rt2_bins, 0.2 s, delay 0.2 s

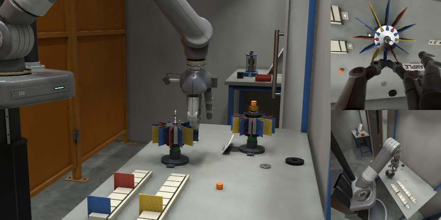R 445 395 991, -6 11 -99, -41 90 12, 0, tips 0 -11 175, 30 95 176, 0 8 178, -30 94 176. Base. Camera 1180 -692 1296, -61 77 -20, 79 62 0

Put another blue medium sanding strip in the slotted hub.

0 128 128 129 128 128 128 255 128 119 131 128 128 128 128 142 134 128 128 128 128 128 128
